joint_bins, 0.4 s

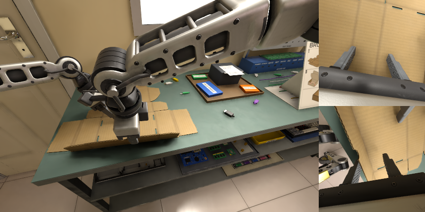R joints 119 -5 -106 101 -77 67 -1, 341 104 841, 21 5 -98, 95 21 22, 51. L joints 94 61 -101 101 -68 59 -46, 466 206 798, 11 -49 -86, -98 -21 0, 75. Torso joints 254. Base. Head 6 41. Camera 123 8 1135, 75 8 -66, 10 -99 0

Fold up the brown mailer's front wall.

115 123 120 105 124 126 112 98 128 128 128 128 128 128 128 177 128 128 128 128 128 128
